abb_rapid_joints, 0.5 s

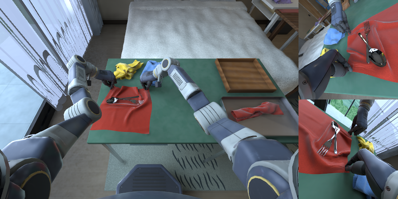R joints -1 50 -33 40 57 -63 -60, 580 16 815, 1 1 -100, 31 95 2, 0, tips 12 46 125, 17 53 126, 6 44 72, -10 40 63, -21 39 57. L joints 7 54 29 31 15 -86 -96, 591 229 811, 0 -2 -100, -33 95 -2, 0, tips 9 -52 120, 19 -39 121, 6 -44 71, -10 -40 63, -21 -40 56. Torso joints 600. Base. Head 0 57. Camera 72 0 1452, 56 0 -83, 0 -100 0
T_ROB_R: MoveAbsJ [-0.7,50.0,-33.5,39.6,57.5,-63.2,-59.5], vmax, fine, tool0;
T_ROB_R: g_MoveTo 0.0;
T_ROB_R: Set_thumb [12.4,45.5,124.8];
T_ROB_R: Set_index [16.6,52.8,126.0];
T_ROB_R: Set_middle [6.0,44.0,71.6];
T_ROB_R: Set_ring [-9.9,40.0,63.1];
T_ROB_R: Set_little [-21.0,39.1,57.1];
T_ROB_L: MoveAbsJ [6.9,53.6,28.7,31.1,14.7,-85.8,-96.3], vmax, fine, tool0;
T_ROB_L: g_MoveTo 0.0;
T_ROB_L: Set_thumb [9.1,-52.3,120.3];
T_ROB_L: Set_index [18.9,-39.3,120.8];
T_ROB_L: Set_middle [6.2,-44.5,71.1];
T_ROB_L: Set_ring [-9.8,-40.1,62.7];
T_ROB_L: Set_little [-20.8,-39.7,56.4];
Set_torso [599.5];
Set_base [0.0,0.0,0.0];
Set_head [-0.1,57.2];

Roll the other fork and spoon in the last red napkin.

T_ROB_R: MoveAbsJ [0.4,48.8,-33.9,43.3,56.4,-64.6,-57.6], vmax, fine, tool0;
T_ROB_R: g_MoveTo 0.1;
T_ROB_R: Set_thumb [19.0,77.0,109.4];
T_ROB_R: Set_index [22.5,23.4,110.2];
T_ROB_R: Set_middle [6.0,44.5,66.6];
T_ROB_R: Set_ring [-9.8,40.1,58.2];
T_ROB_R: Set_little [-20.9,39.9,53.3];
T_ROB_L: MoveAbsJ [6.0,52.3,28.9,35.3,15.0,-88.4,-95.4], vmax, fine, tool0;
T_ROB_L: Set_thumb [17.9,-71.3,111.1];
T_ROB_L: Set_index [21.9,-23.3,111.8];
T_ROB_L: Set_middle [6.2,-44.9,66.9];
T_ROB_L: Set_ring [-9.7,-41.0,57.0];
T_ROB_L: Set_little [-21.1,-40.7,52.5];
Set_base [0.0,-0.2,0.0];
